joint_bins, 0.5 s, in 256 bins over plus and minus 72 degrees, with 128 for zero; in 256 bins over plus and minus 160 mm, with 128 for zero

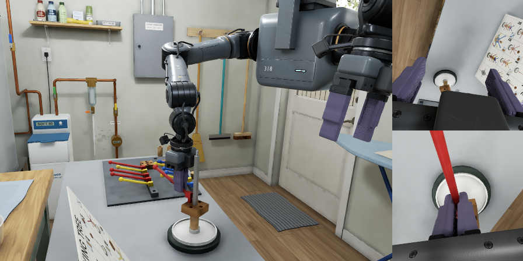R joints 81 11 -108 73 -69 -3 51, 511 -54 155, 0 -1 -100, -98 -22 1, 8. L joints 135 55 -137 94 -72 24 -155, 522 413 434, 12 -10 -99, 98 -15 14, 94. Torso joints 782. Base. Camera 1037 610 550, -64 -73 -24, -76 65 4

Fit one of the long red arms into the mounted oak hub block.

127 127 127 126 129 128 127 1 128 128 128 128 128 128 128 255 128 128 128 128
